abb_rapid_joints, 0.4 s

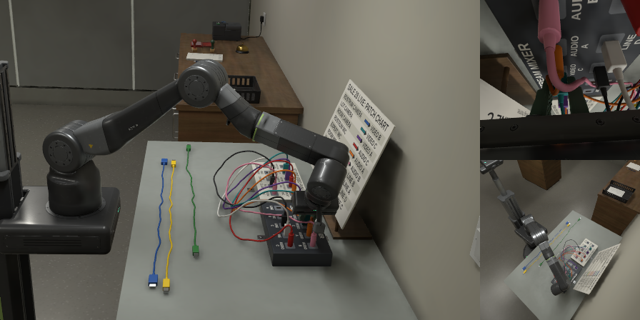R joints 21 65 39 35 91 -115, 692 -158 930, -1 62 -79, -100 -1 0, 20. Torso joints 476. Base. Camera 369 -1478 1664, 9 91 -39, 100 -8 6
MoveAbsJ [20.7,65.2,39.4,35.2,91.1,-115.4], vmax, fine, tool0;
g_MoveTo 19.8;
Set_torso [475.7];
Set_base [0.0,0.0,0.0];

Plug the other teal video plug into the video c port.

MoveAbsJ [20.5,66.0,39.5,35.0,90.4,-115.5], vmax, fine, tool0;
g_MoveTo 0.0;
Set_torso [474.8];
Set_base [0.0,0.1,0.0];
